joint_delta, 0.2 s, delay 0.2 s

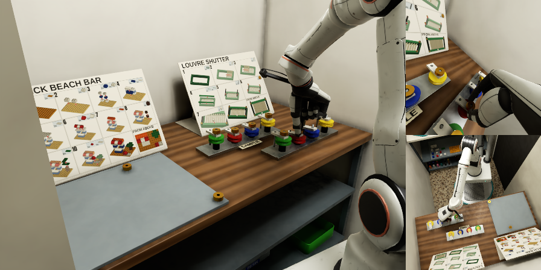R joints 20 15 108 -57 45 69, 598 -288 895, 1 0 -100, 37 -93 0, 7, tips 15 46 177, 28 86 179, 9 63 99, -14 59 89, -31 58 80. Torso joints 427. Base. Camera -155 471 1330, 81 -41 -41, -45 -89 -1

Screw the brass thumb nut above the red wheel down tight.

R500500499501501499504t507496500i494504500m500500500r500500500l500500500 B500500500
